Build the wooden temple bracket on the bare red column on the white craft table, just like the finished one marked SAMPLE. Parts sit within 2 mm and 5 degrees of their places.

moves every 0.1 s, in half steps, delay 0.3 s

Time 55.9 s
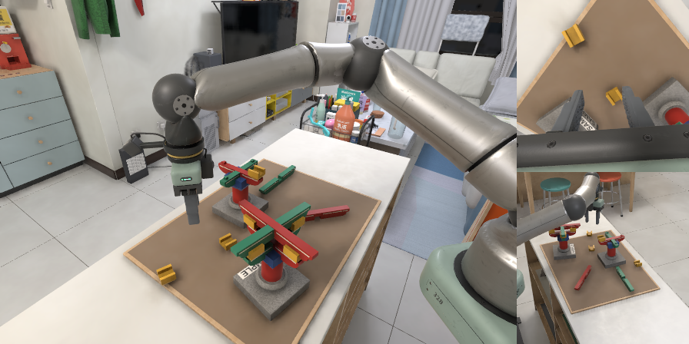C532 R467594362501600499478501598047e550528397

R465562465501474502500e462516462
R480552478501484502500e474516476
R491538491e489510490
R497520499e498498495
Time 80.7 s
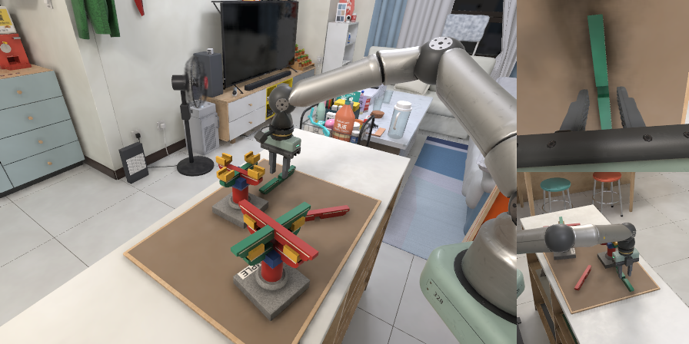C532 R518618438500600500422500562034e601529418

R500510500
R500504500
hold
R500500500500500500466
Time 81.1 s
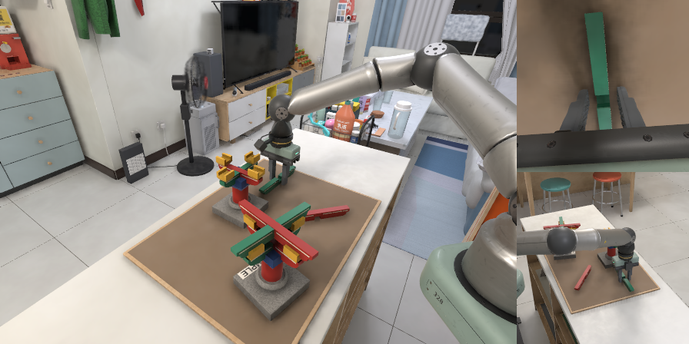C532 R518623438500600500422500562034e600532419

hold
hold
hold
R500496500
R500478500
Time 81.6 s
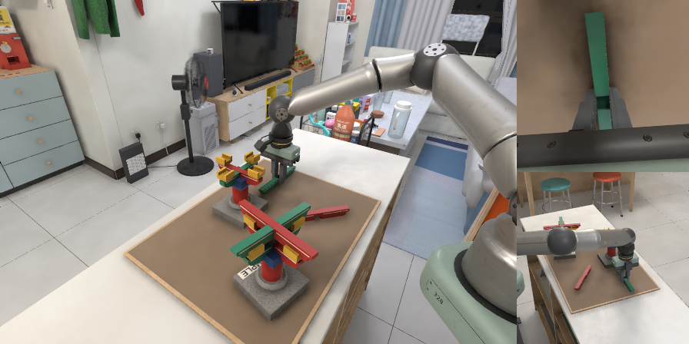C532 R518623438500600500422500562015e600532419

R500460500
R500456500
R500460500
R500476500
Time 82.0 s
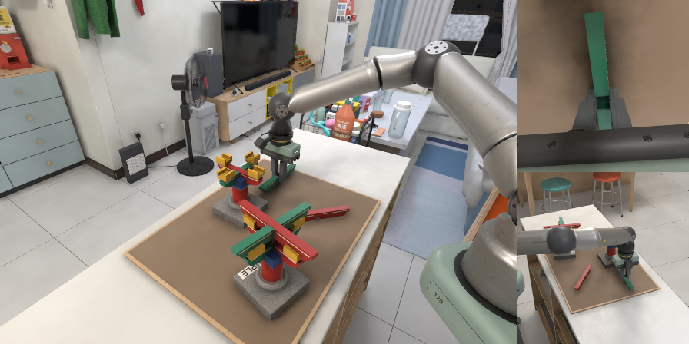C532 R517620438500600500422500562015e600531419

hold
R500500500
hold
R500496500
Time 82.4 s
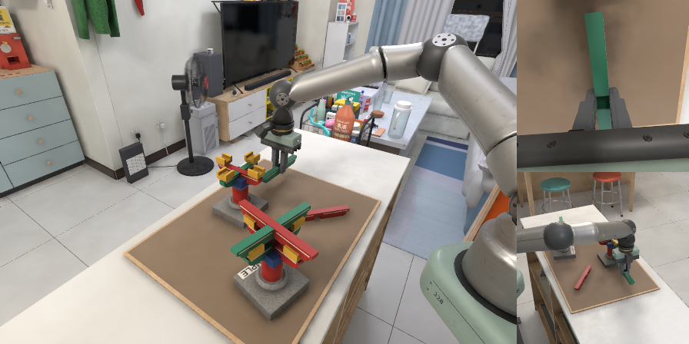C532 R518613438500600500422500562015e601527417

R500478500
R500456500
R500430500
R498414501
R497404497
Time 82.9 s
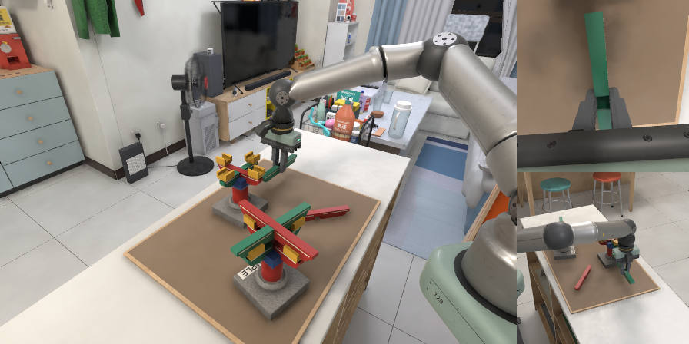C532 R518611438500600500422500562015e601526417

R495404493
R491406489
R484408483
R474414472
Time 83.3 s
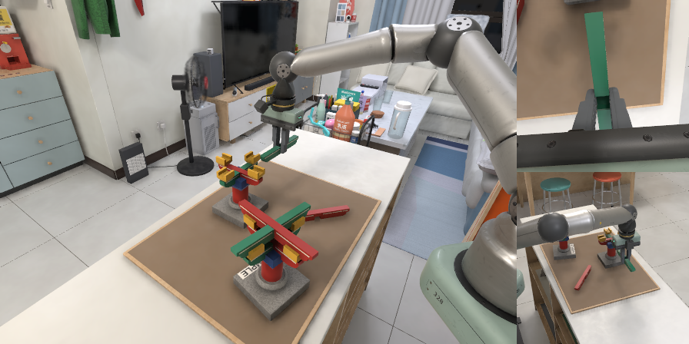C532 R517593438500600500422500562015e603518413

R467424460
R454444446500498500500
R446468437
R441494430500498500500
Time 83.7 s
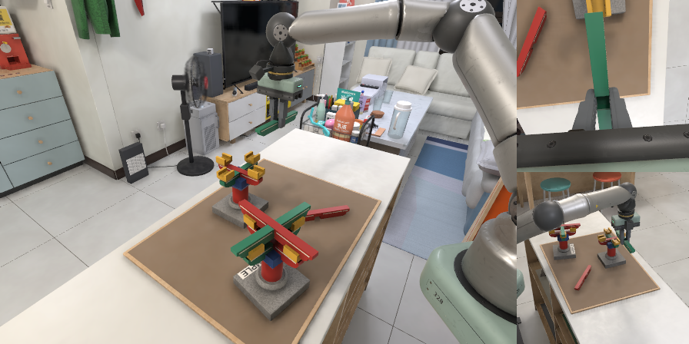C532 R515575435500600500422500562015e600509408

R443516429
R444536433
R449550439498498501500
R461560452
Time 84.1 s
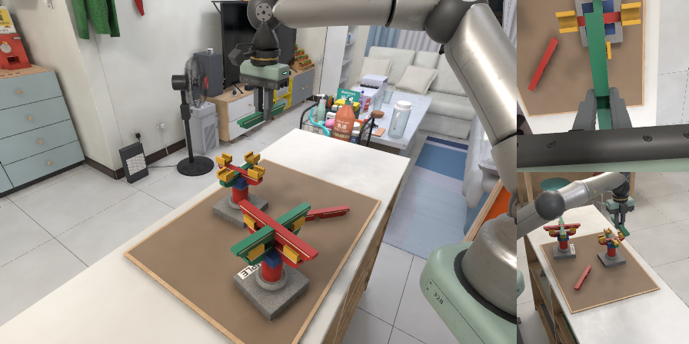C532 R502565420500600500421500561015e591505404

R472562466
R486552482
R495538493
R500520500
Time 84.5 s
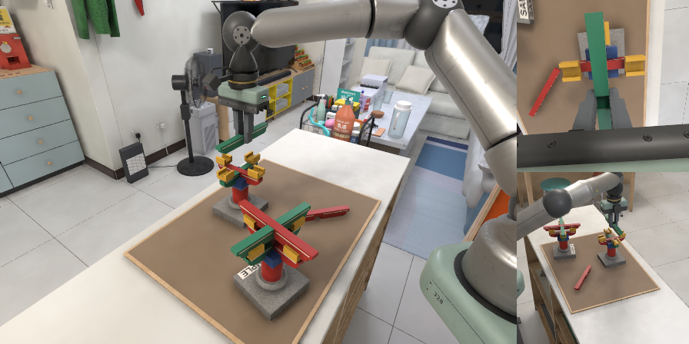C532 R492575407500600499420501560015e582509403

hold
hold
R500502500
R500506500
